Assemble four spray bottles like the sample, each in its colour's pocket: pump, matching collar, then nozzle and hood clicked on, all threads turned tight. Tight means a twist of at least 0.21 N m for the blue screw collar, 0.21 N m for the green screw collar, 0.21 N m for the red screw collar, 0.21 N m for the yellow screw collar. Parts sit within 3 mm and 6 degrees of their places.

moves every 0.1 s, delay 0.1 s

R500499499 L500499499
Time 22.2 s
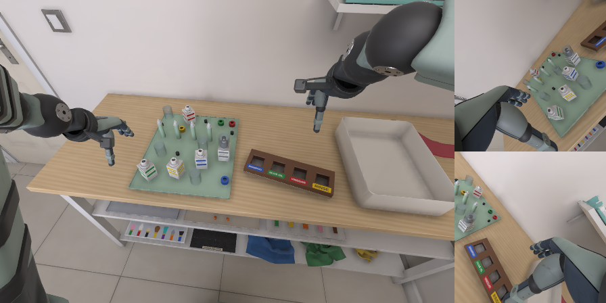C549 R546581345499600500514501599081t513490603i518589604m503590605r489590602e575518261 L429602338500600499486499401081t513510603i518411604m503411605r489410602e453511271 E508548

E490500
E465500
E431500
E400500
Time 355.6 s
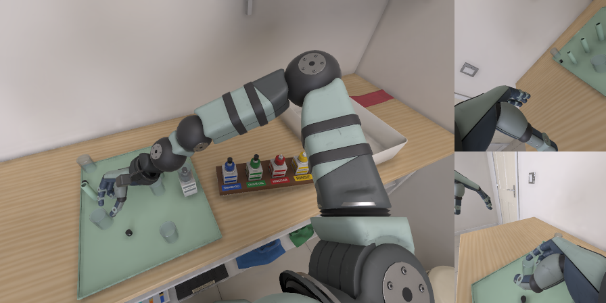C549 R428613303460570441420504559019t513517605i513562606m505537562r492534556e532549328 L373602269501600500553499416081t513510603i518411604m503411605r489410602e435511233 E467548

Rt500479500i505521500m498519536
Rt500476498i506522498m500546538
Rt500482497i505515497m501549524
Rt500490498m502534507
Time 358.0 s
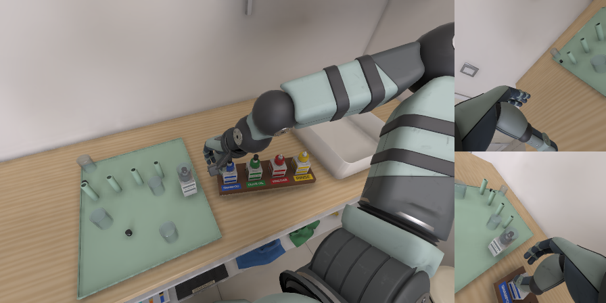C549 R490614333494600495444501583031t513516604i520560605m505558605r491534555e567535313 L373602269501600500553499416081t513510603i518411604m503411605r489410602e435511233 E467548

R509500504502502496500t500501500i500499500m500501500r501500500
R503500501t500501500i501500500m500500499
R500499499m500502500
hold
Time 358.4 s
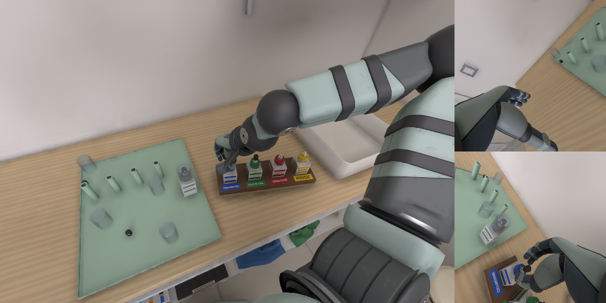C549 R495614336500600499447501585027t513519604i520559605m505558605r492534555e568534312 L373602269501600500554499416081t513510603i518411604m503411605r489410602e435511233 E467548

hold
Ri499500500
hold
R499500498
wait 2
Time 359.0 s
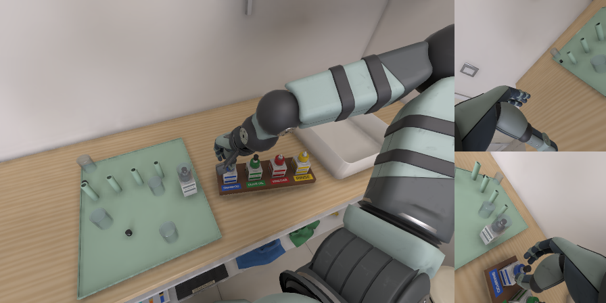C549 R495614336500600499447501585028t513519604i520560605m505559605r492534555e568534312 L373602269501600500554499416081t513510603i518411604m503411605r489410602e435511233 E467548

hold
B500501500
B501507500
B502517500
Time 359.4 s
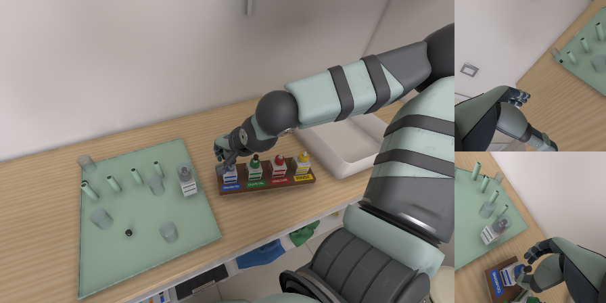C549 R495614336500600499447501585028t513519604i519560605m505559605r492534555e568534312 L373602269501600500554499416081t513510603i518411604m503411605r489410602e435511233 E467548

B503529500
B504540500
B506549501
B507556501
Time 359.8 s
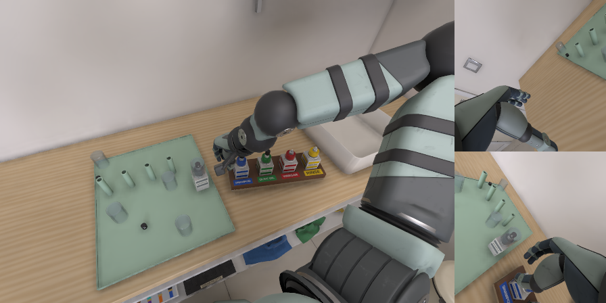C549 R494614335500600499447501585028t513519604i519560605m505559605r492534555e568533313 L372602268501600500554499416081t513510603i518411604m503411605r489410602e436511234 E467548

B507562500
B507565500
B508565500
B508562500
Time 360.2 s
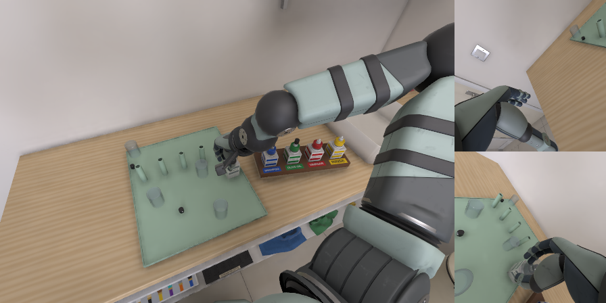C549 R495614336500600499447501585028t513519604i519560605m505559605r492534555e571534313 L373602269501600500553499416081t513510603i518411604m503411605r489410602e438511234 E467548

B507558500
B506552501
B505545500
B504535500
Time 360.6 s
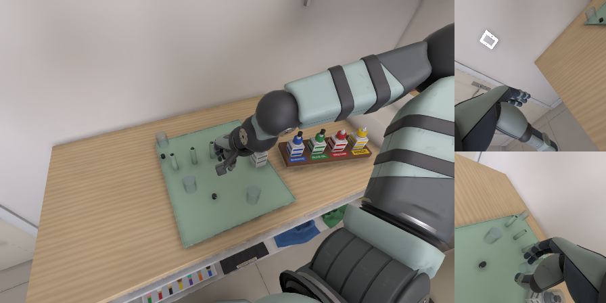C549 R495614336501600499447501585028t513519604i519560605m505559605r492534555e571534313 L373603269501600500553499415081t513510603i518411604m503411605r489410602e438511234 E467548

B502523500
B501511500
hold
hold
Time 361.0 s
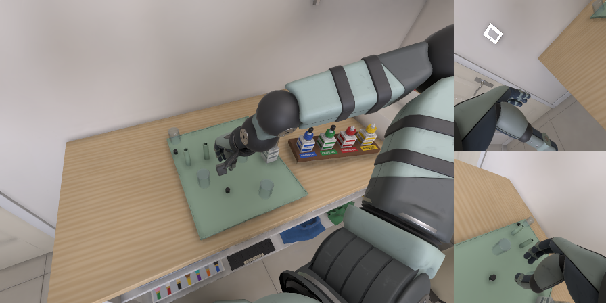C549 R496614336501600499447501585028t513519604i519560605m505559605r492534555e569534313 L374602269501600500553499415081t513510603i518411604m503411605r489410602e437511234 E467548

hold
hold
hold
hold
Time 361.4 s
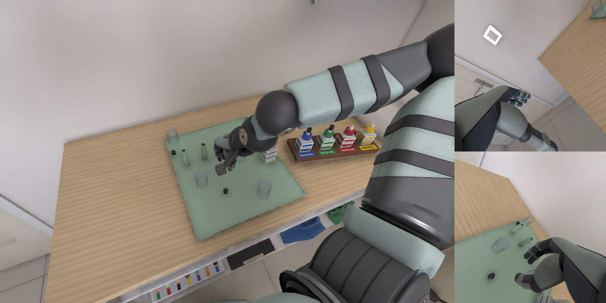C549 R495614336500600499447501585028t513519604i519560605m505559605r492534555e568534312 L373602269501600500554499416081t513510603i518411604m503411605r489410602e435511233 E467548

hold
hold
R501507497501500500500
R501516495502500501500
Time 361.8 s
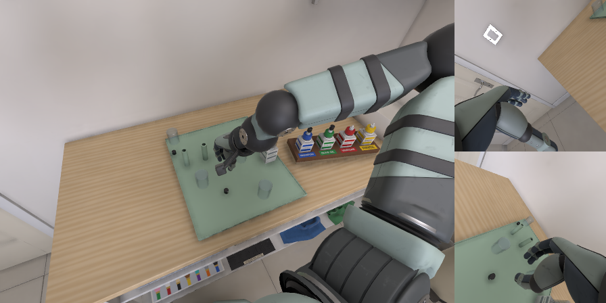C549 R495615336500600499447501585028t513519604i519560605m505559605r492534555e568534312 L373602269501600500554499416081t513510603i518411604m503411605r489410602e435511233 E467548

R501524495
R500530498
R500538499
R500542499
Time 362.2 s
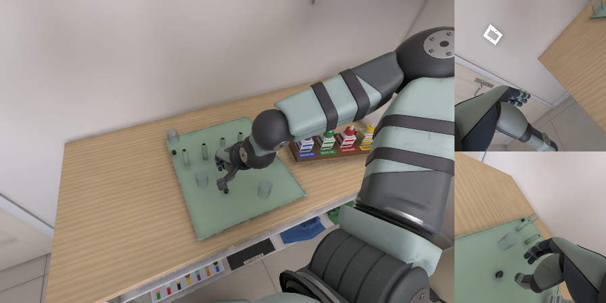C549 R495626335499600500447499585028t513519604i519560605m505559605r492534555e564537316 L373602269501600500554499416081t513510603i518411604m503411605r489410602e435511233 E467548

R501540499
R500535499
R500529499
R500522499e497520510
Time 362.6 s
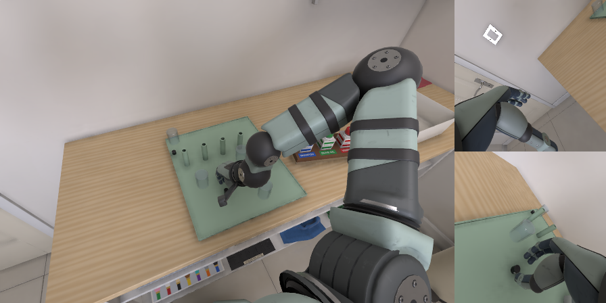C549 R495643334500600500447500585028t513519604i519560605m505559605r492534555e558546324 L373602269501600500554499416081t513510603i518411604m503411605r489410602e435511233 E467548

R500512499
hold
hold
hold
Re494494499
